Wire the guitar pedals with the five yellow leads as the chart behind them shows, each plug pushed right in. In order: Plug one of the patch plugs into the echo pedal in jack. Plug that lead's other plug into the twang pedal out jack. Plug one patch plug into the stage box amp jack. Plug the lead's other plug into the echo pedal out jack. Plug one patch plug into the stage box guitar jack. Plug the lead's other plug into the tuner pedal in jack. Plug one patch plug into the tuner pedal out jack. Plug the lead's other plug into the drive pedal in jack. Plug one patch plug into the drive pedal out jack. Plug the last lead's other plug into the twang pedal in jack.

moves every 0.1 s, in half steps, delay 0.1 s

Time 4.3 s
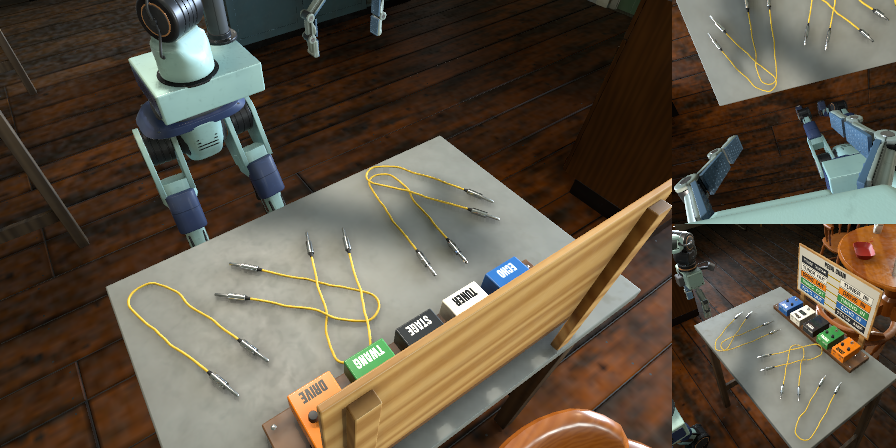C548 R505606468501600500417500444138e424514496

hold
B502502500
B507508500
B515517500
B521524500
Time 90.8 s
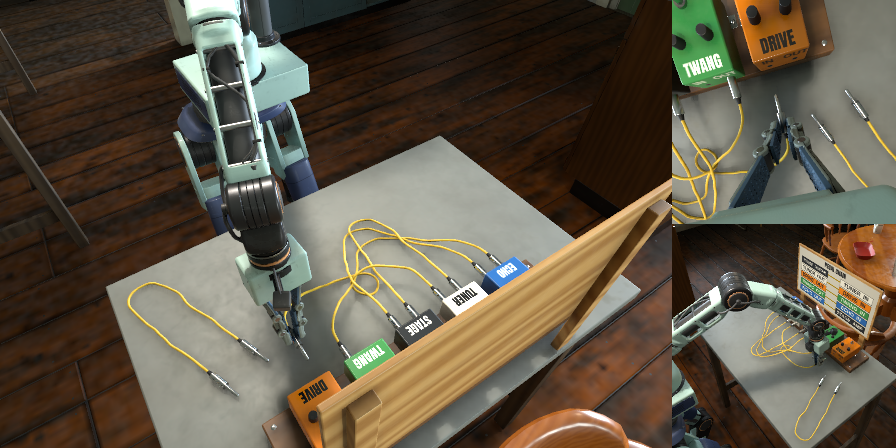C548 R480673344509598485415500447012e454555423

R513500471
R514500475
R512500479
R512500479
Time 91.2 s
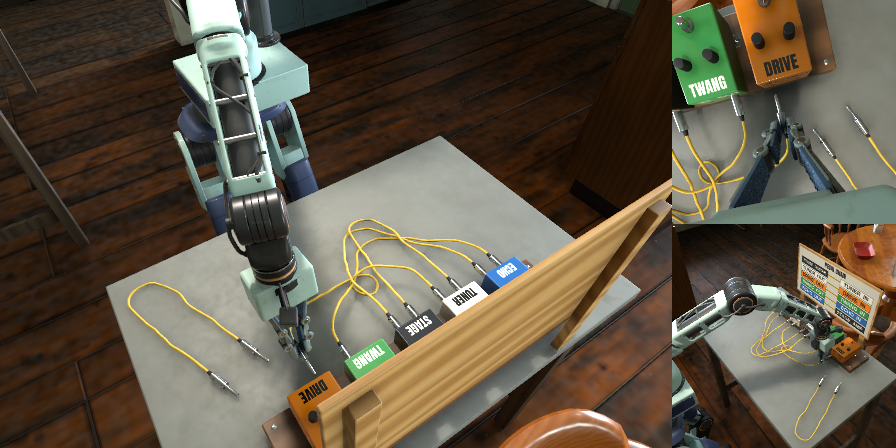C548 R483673337510598485416500446012e456561420

R512500479
R514500477
R514500475
R514500475
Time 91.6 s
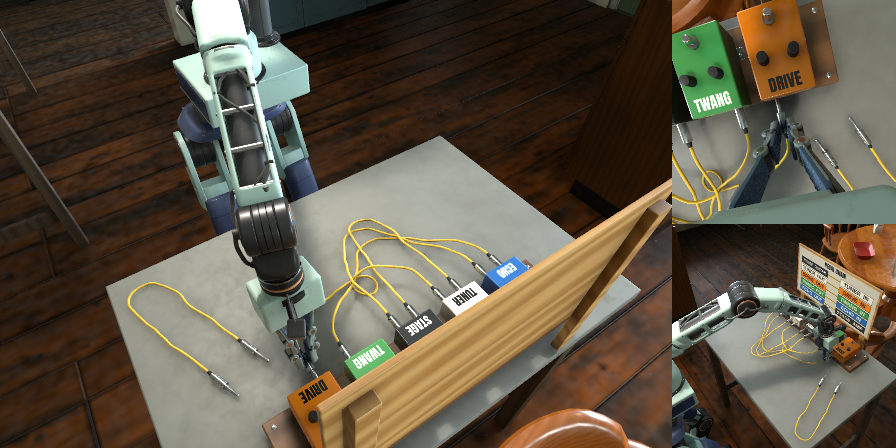C548 R486673332510598485416500446012e458566418

R517500470
R519500470
R521498466
R519498468
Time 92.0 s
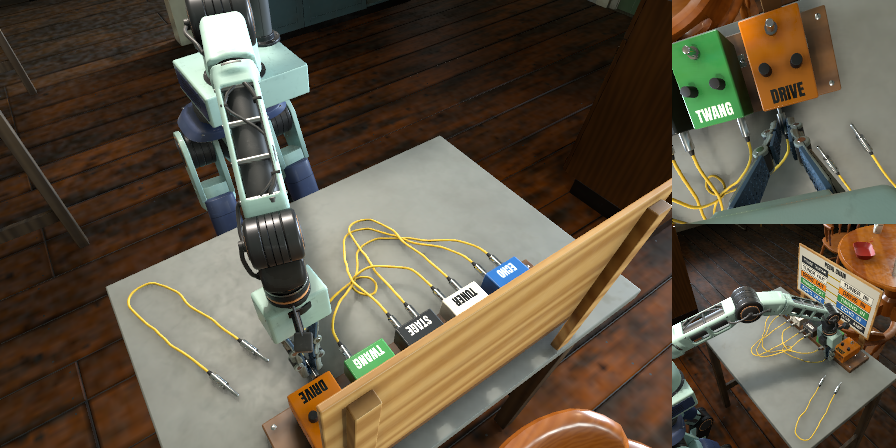C548 R488673330509599487416501446012e459572416

hold
R505496492
R502496496
R500496498
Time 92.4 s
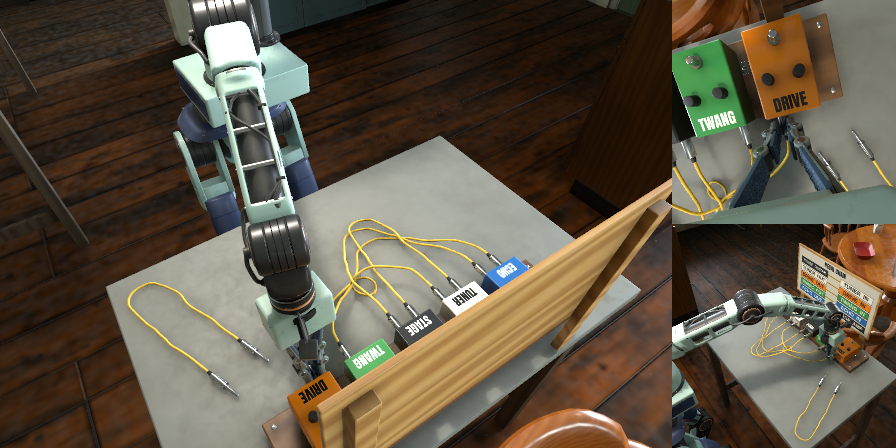C548 R489674327509599486416500446012e460573416

R500496500
hold
R500494500
hold
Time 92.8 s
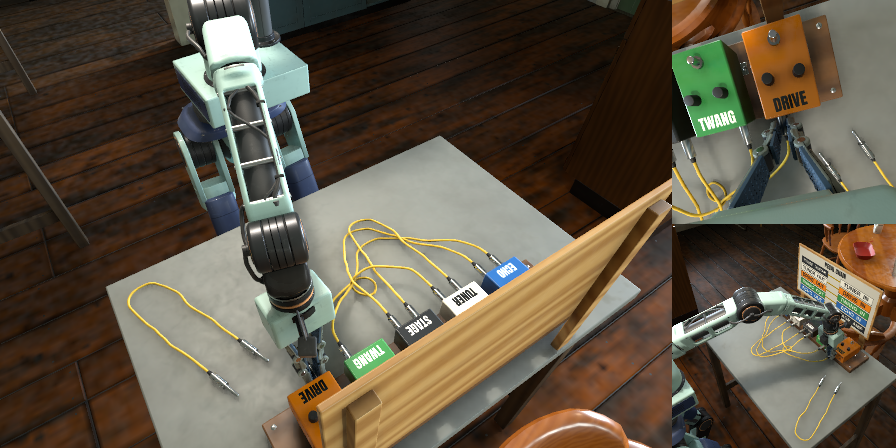C548 R489674327510598485416500446012e459572416

hold
R498496500498502500514
hold
hold
hold
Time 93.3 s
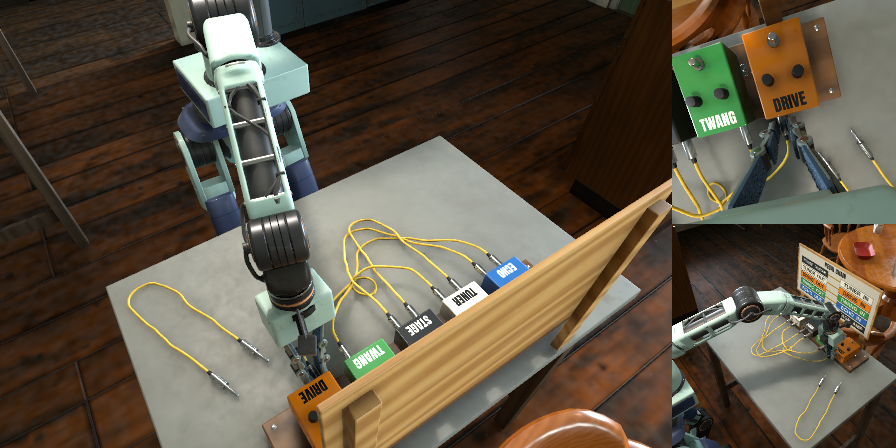C548 R489673327509598484415499447023e460571416

hold
hold
R498488502500498500500
R492468505
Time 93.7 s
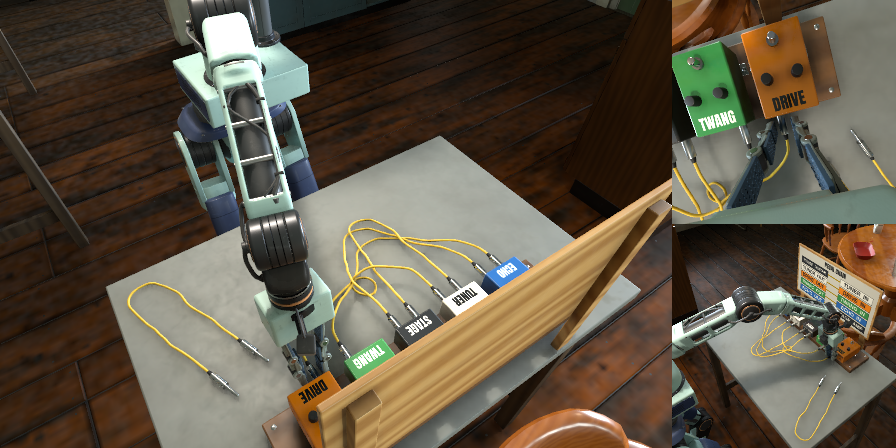C548 R489673328509598484415500447026e459571416

R466454507500490500508
R430456506502480500500
R396472503502470500500
R380492502502464500500
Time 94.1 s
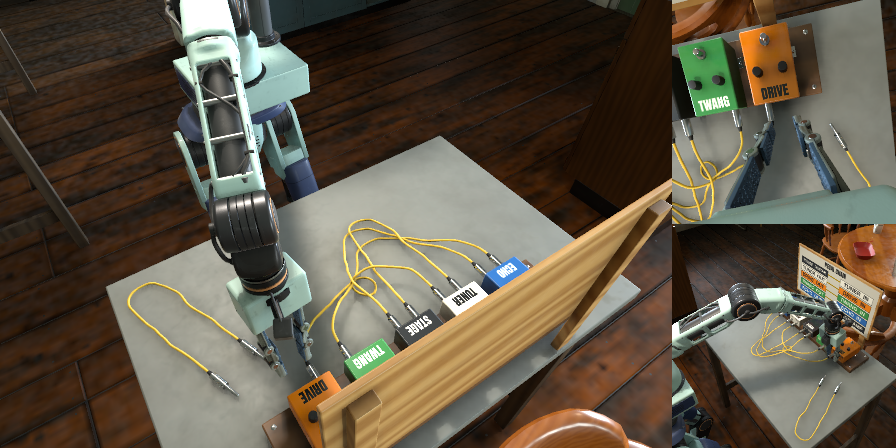C548 R478664329511598485422499438034e454564418

R376510503502464500500
R386522502502470500500
R408532502502480500500
R436534502500490500500
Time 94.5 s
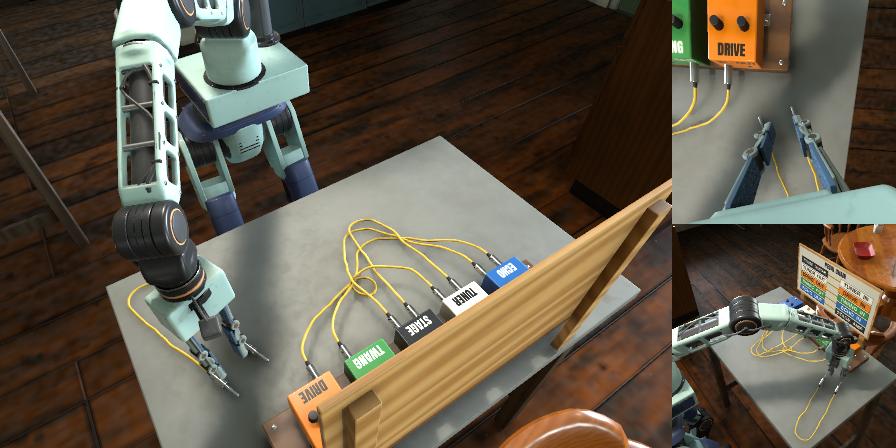C548 R451668329514598490440500420034e434564416

R464526501500496500500
R486510501
hold
hold
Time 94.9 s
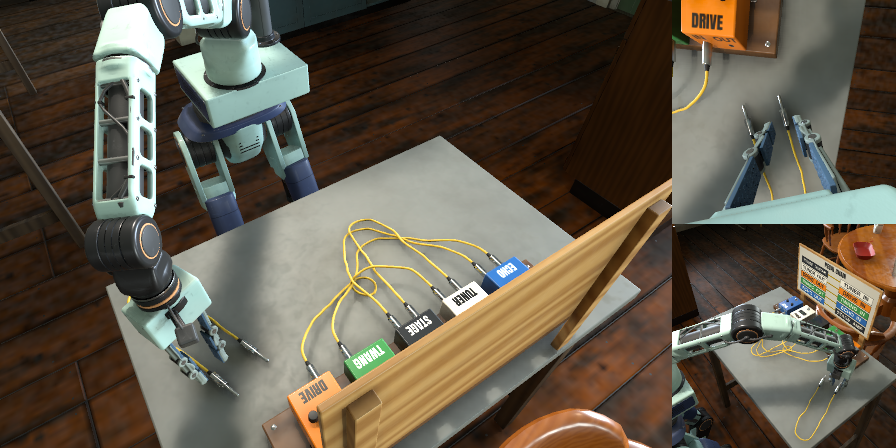C548 R446671329515598490442501419034e431566416

hold
hold
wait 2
R500518498
R500534498
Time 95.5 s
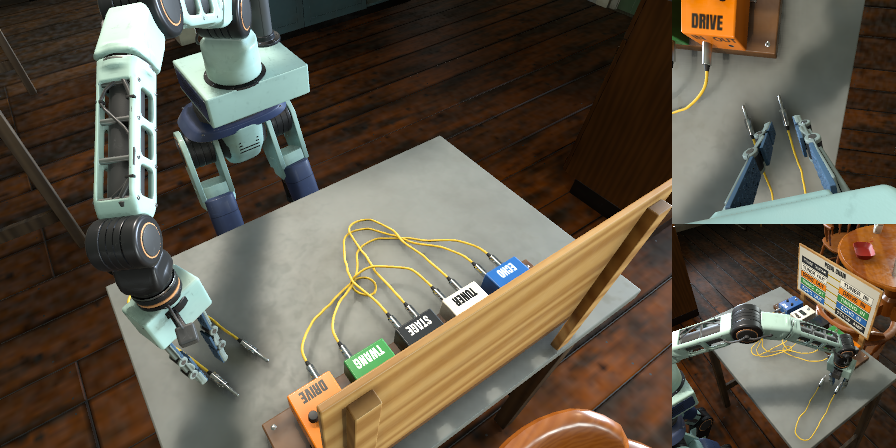C548 R446671329514598490441500419034e431566416

R500542498
R502536498
R500532498
R500526500
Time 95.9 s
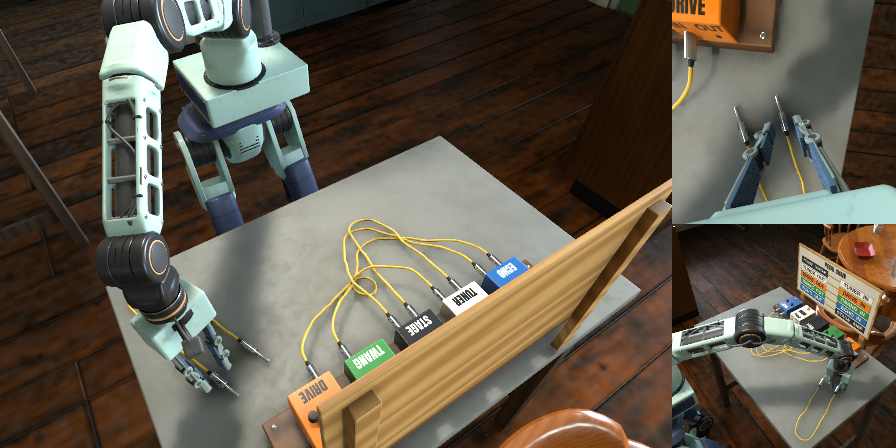C548 R446680329514598490441500419034e431572413

R500516500
hold
hold
hold
R500502500500500500466
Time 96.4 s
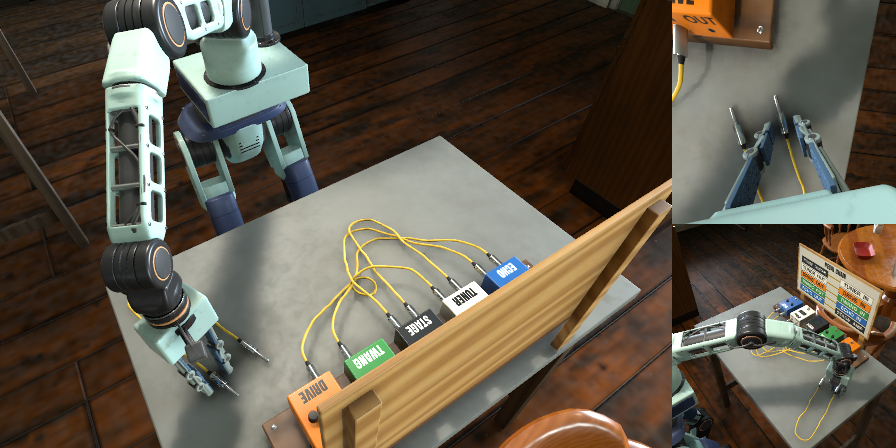C548 R446682329514598490441500419034e431573413

hold
hold
hold
hold
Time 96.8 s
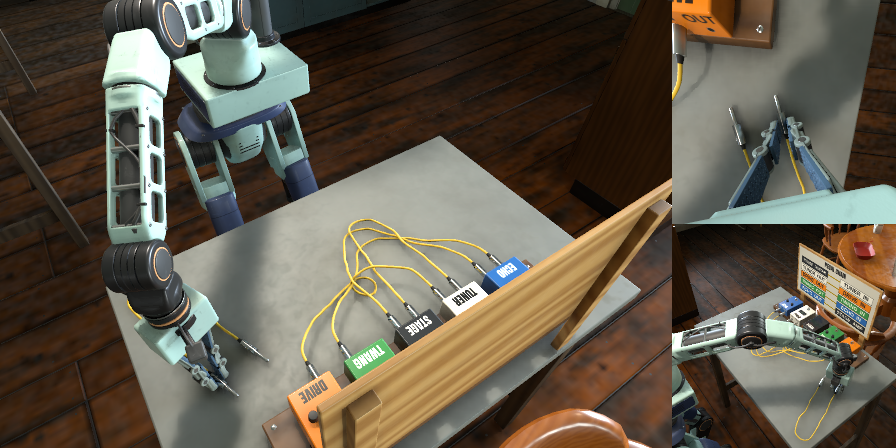C548 R446682329514598490441500419013e431573413

hold
hold
hold
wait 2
R500480500
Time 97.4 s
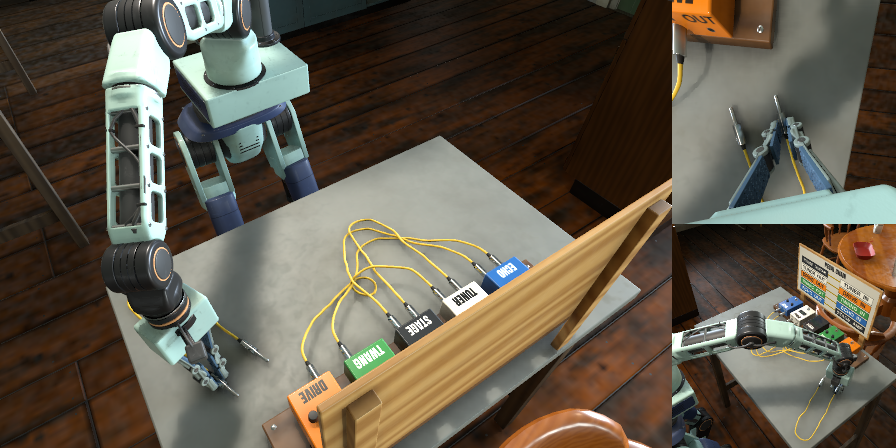C548 R446683329514598490441500419012e431573413

R502460500
R510438505500506500500
R525432514500516500500
R551448528500530502500
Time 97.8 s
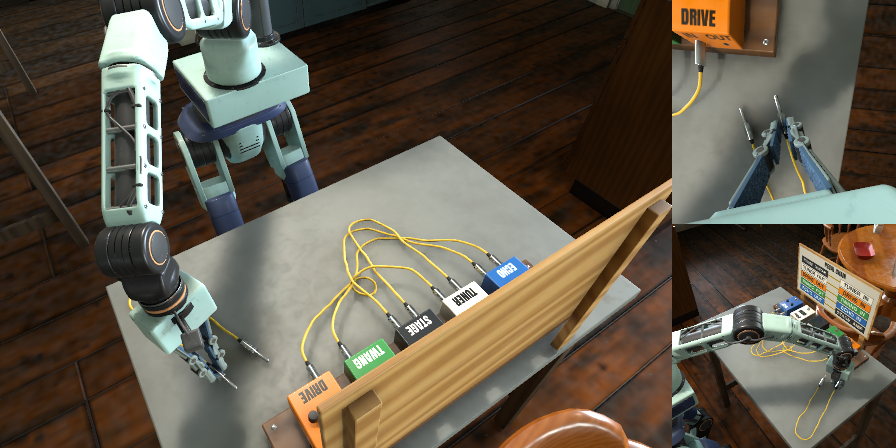C548 R447673329514598489439500421012e432567415

R574480540502542502500
R584508539502542502500
R577520529500532500500
R558524515500518500500
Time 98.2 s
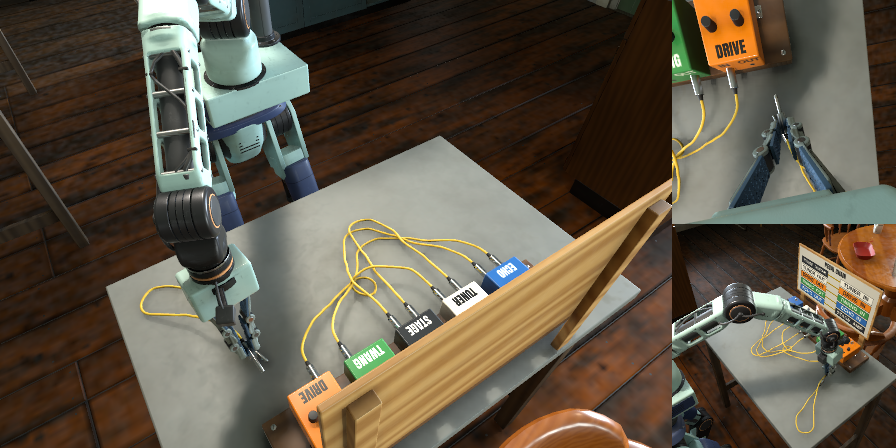C548 R463670337510599486419500441012e443556421

R541522506
R520514502
R506504499500500498500
hold
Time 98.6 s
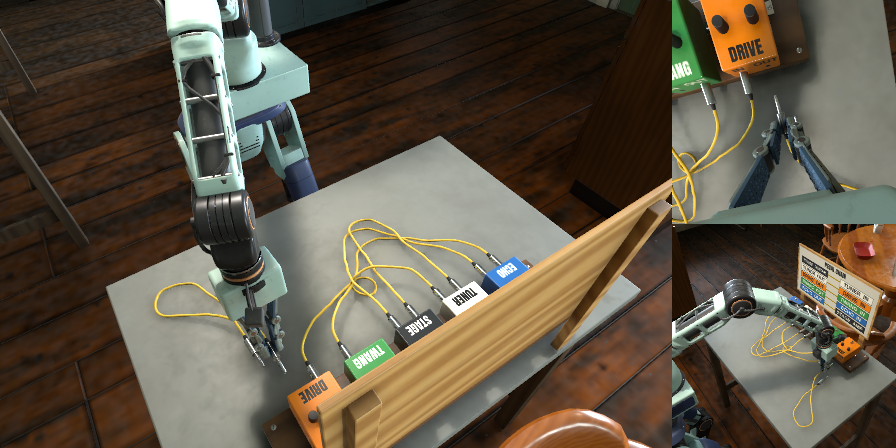C548 R470673338509599486416500446012e449557421

hold
hold
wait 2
R511500485
R519498470
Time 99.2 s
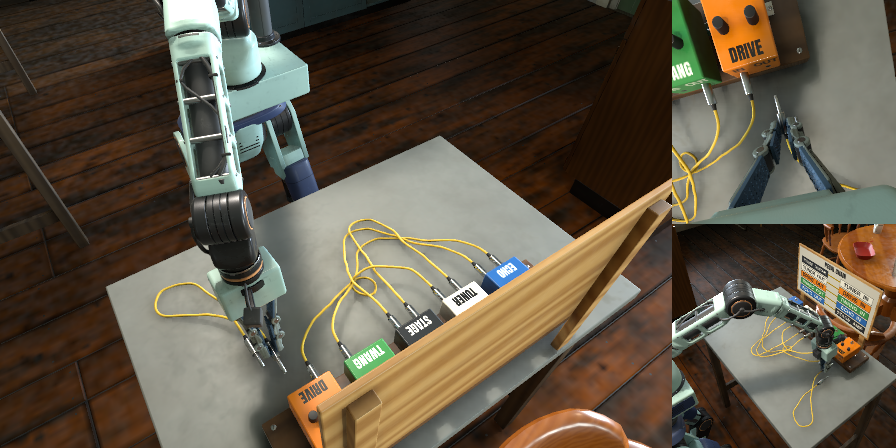C548 R470673338510598486416500446012e449557421

R521500466
R517500470498500500500
R516500475
R516500477
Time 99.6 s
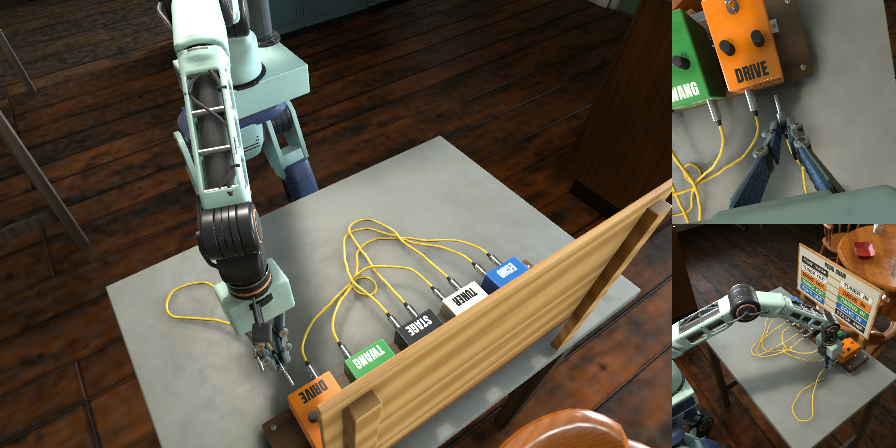C548 R474673332509599486416500446012e452563418

R516500475
R516500475
R518500472
R519500470
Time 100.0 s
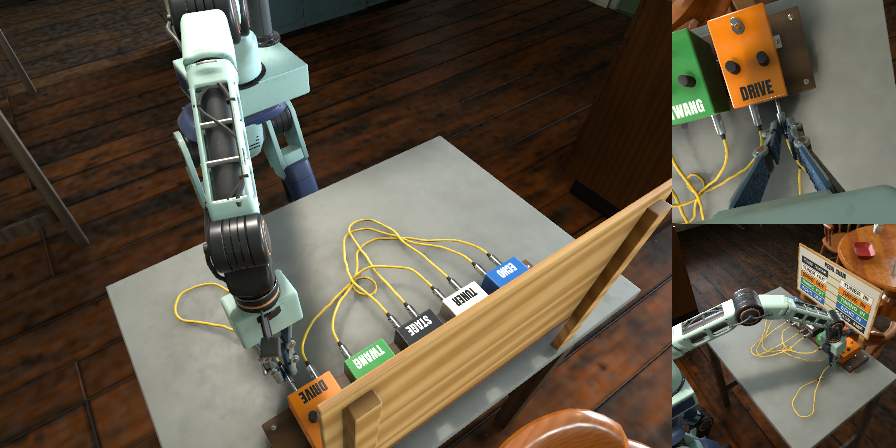C548 R478673327509599486416500446012e454570415

R521500466
R521500466
R518500472
hold
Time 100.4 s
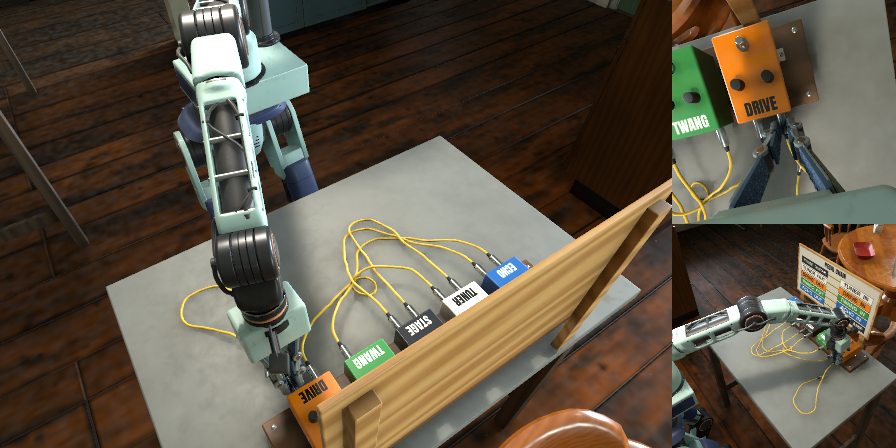C548 R480673322509599487416500445012e456578413

R507498487
R505498493
R504498496
R502498498
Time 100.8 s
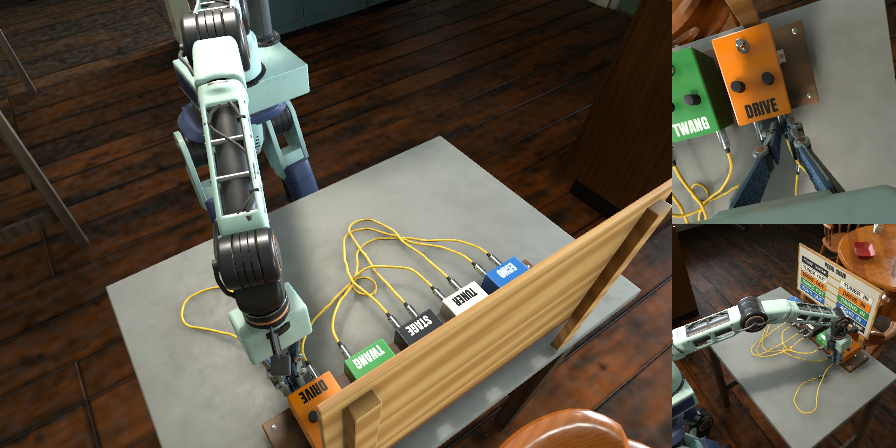C548 R481673322509599486416500446012e456577413

hold
hold
R502498496498500498514
hold
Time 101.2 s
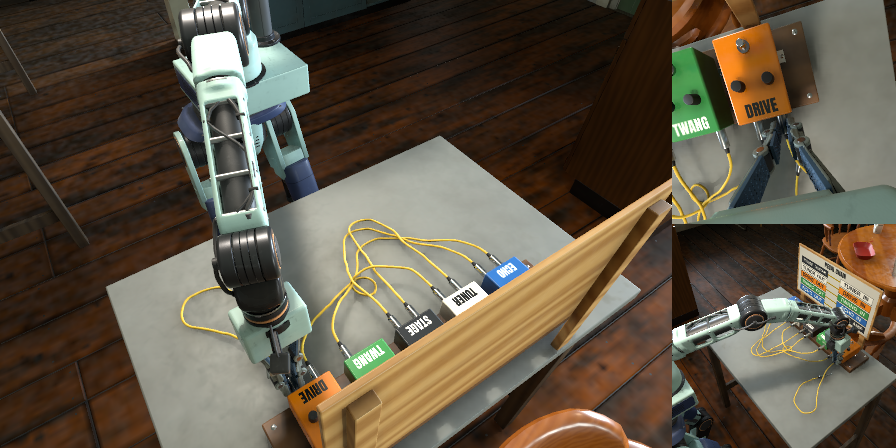C548 R481674322509599486416500446012e456577413

R502498498
hold
R498496502
R496480504
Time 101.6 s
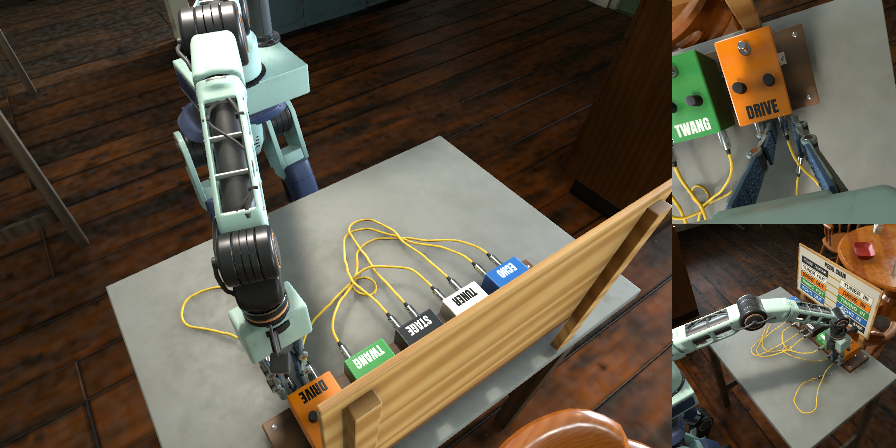C548 R481673322510598485416500446026e455576413

R493462511500506500508
R477454534500522500500
R461464558500538502500
R450490573500544502500
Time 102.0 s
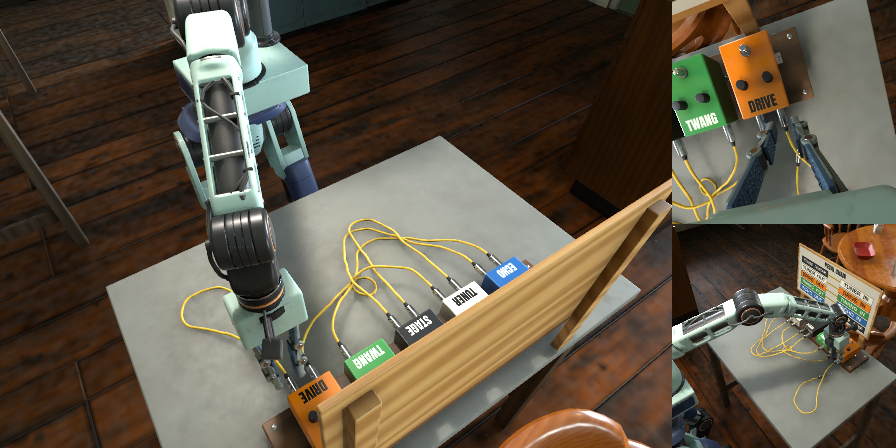C548 R478667325509598484412500452026e455567417

R450520575502542500500
R459536558502528500500
R473532536
R488520519502502502500
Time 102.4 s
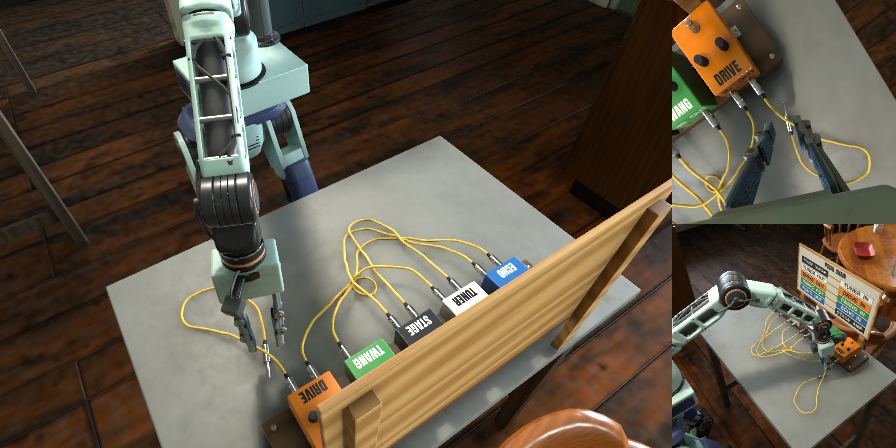C548 R468669340504598482402500478034e454552425

hold
hold
hold
hold
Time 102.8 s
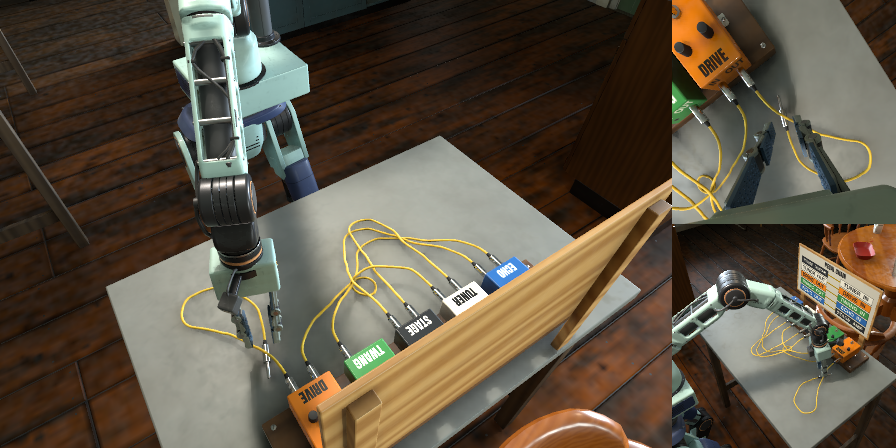C548 R467671342503598483402500479034e454552425

hold
hold
R502500480500500500488
R504502459
R505506443
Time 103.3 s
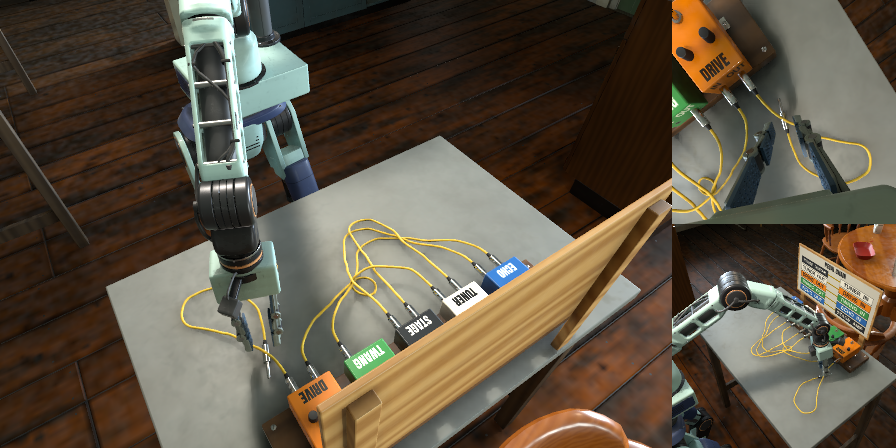C548 R467671338503598483402499479027e454555423

R505508441
R504518455
R504530474
R503538488
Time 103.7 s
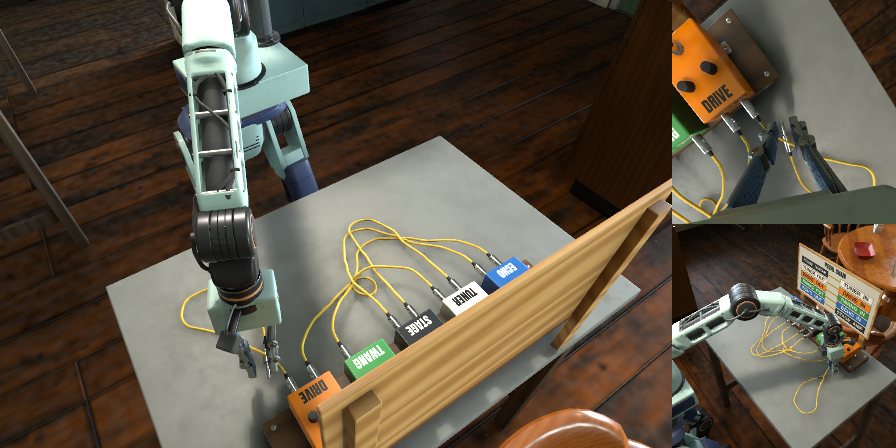C548 R468674329503599484402499479022e455564418

R502540498
R499536512
R494530527
R493522537
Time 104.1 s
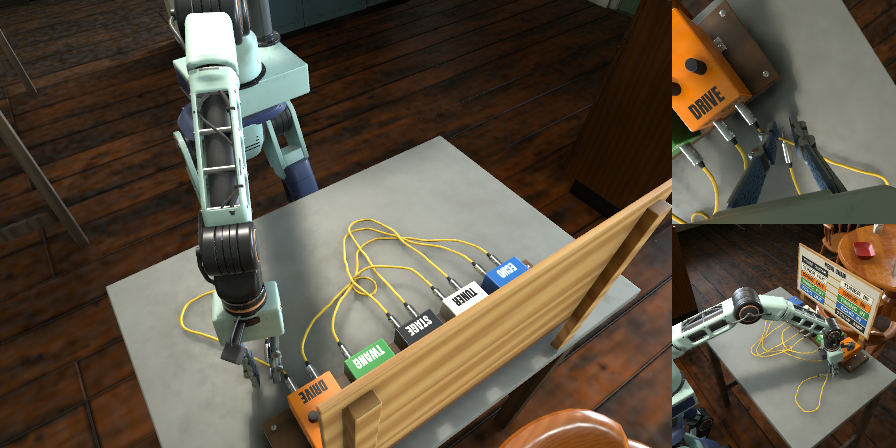C548 R469680328504598482402500479022e455568416

R492520545
R492518549504500502500
R491520553
R491522555
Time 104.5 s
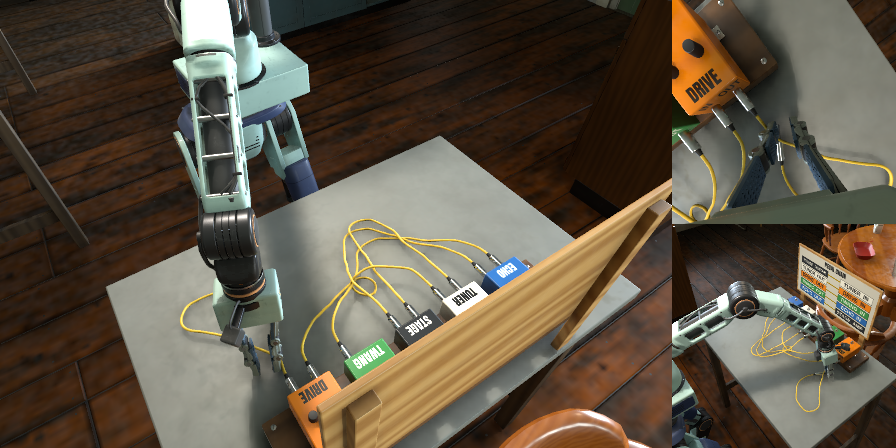C548 R468680334505598480402501481022e454562419

R493522553
R497512530
hold
R499506512504498502478
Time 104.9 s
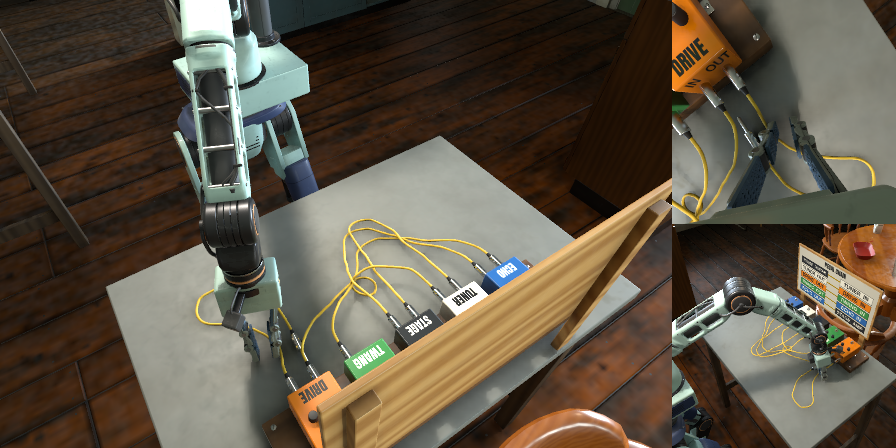C548 R467682340504598481402501481022e454558421

hold
hold
R500504504502498502500
hold
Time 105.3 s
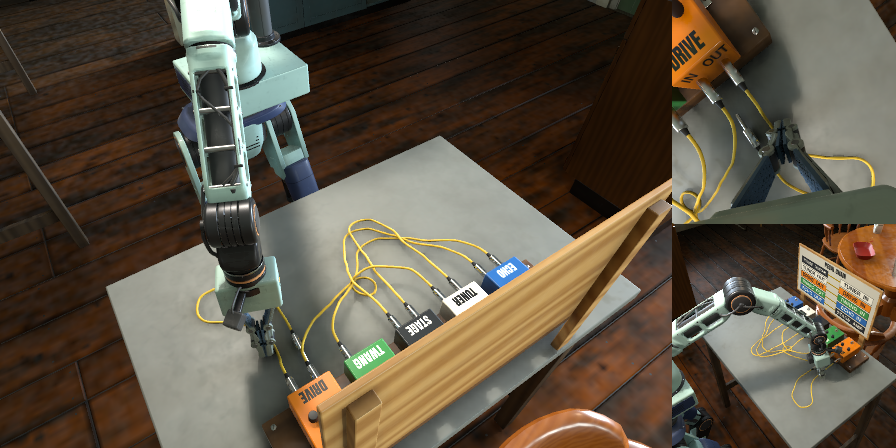C548 R467682342504598483402500480000e454558421

hold
hold
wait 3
R498484502500500500514
R500464502500500500534
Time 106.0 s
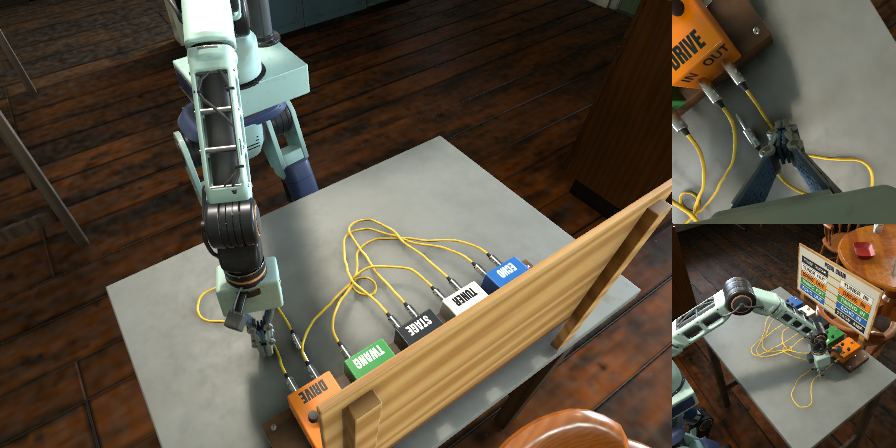C548 R467681342504598483402500480000e454557422

R510448505500494500500
R527444508500484500500
R546464516500472500500
R556488523500466500500
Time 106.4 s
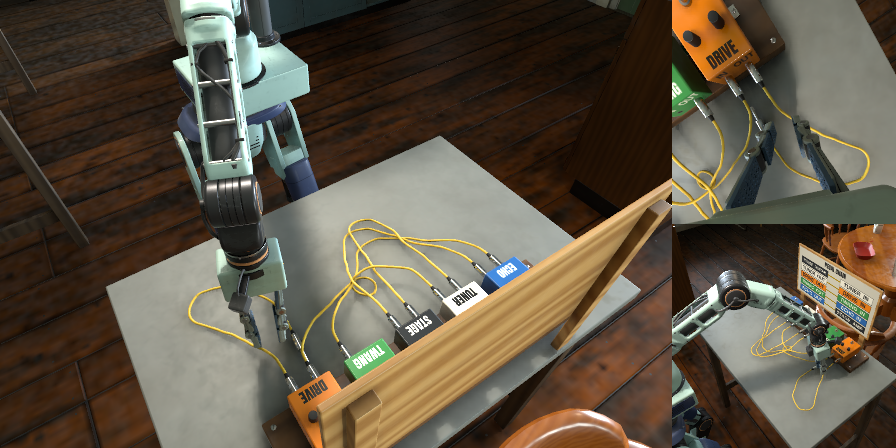C548 R471671343505598483404500472034e454552425

R548500520500472500500
R533502513500480500500
R517502507502490500500
hold
